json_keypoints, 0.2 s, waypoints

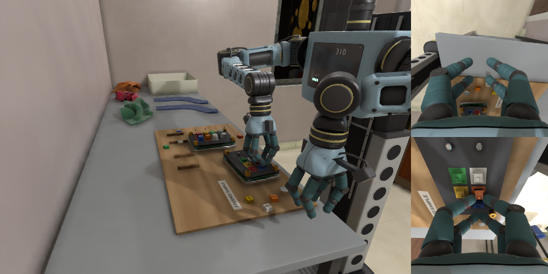R 363 68 60, -2 21 -98, -100 -8 0, 10, tips 18 -13 131, 19 13 131, -19 6 131, -19 -7 131. L 381 313 92, 0 0 -100, 100 9 0, 22, tips 19 19 132, 19 -19 131, -19 -19 131, -19 19 131. Base. Camera 693 629 403, -25 -89 -39, -96 27 0
{"right": {"points": [365.0, 42.1, 177.2, 377.6, 68.9, 60.0, 347.6, 66.5, 60.0], "thumb": [18.4, -12.9, 130.9], "index": [18.6, 13.3, 131.0], "middle": [-18.6, 6.2, 130.7], "ring": [-18.6, -6.8, 130.7]}, "left": {"points": [381.3, 313.0, 212.5, 402.4, 314.6, 92.5, 360.4, 311.0, 92.5], "thumb": [18.8, 19.4, 131.6], "index": [18.6, -19.0, 131.2], "middle": [-18.6, -19.3, 130.9], "ring": [-18.6, 18.9, 131.0]}, "base": [0.0, 0.0, 0.000]}

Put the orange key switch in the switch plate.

{"right": {"points": [365.7, 42.0, 175.5, 374.6, 68.8, 58.5, 354.7, 68.0, 58.5], "thumb": [18.4, -9.0, 129.5], "index": [18.6, 7.0, 128.5], "middle": [-18.6, 2.6, 129.0], "ring": [-18.6, -3.3, 129.2]}, "left": {"points": [381.4, 313.0, 212.5, 402.6, 314.7, 92.5, 360.2, 311.0, 92.5], "thumb": [18.8, 19.4, 131.5], "index": [18.6, -19.1, 131.1], "middle": [-18.6, -18.9, 130.8], "ring": [-18.6, 18.2, 130.9]}, "base": [0.0, -0.1, 0.000]}
